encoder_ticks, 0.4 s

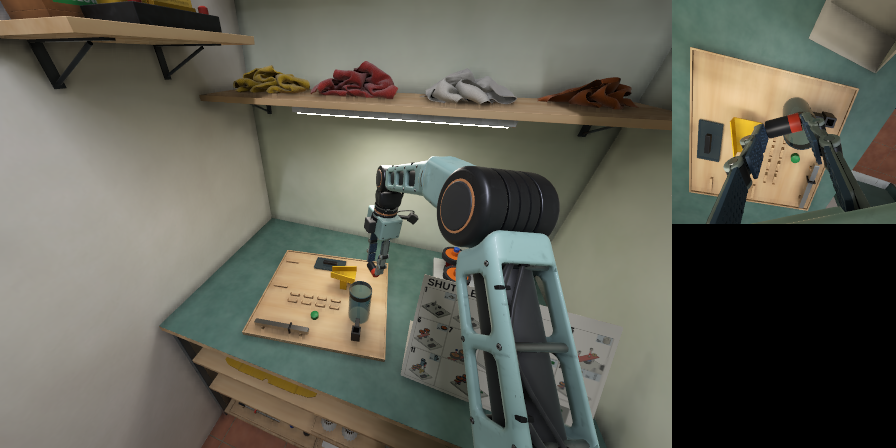R joints -15 44 11 70 -5 67 78, 585 240 222, -3 5 -100, -80 -60 -1, 49. Torso joints 400. Base. Camera 3 165 755, 78 28 -56, 33 -94 0
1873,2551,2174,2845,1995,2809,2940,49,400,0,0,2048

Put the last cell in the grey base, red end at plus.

1965,2523,2176,2885,1950,2793,2722,40,400,0,0,2048
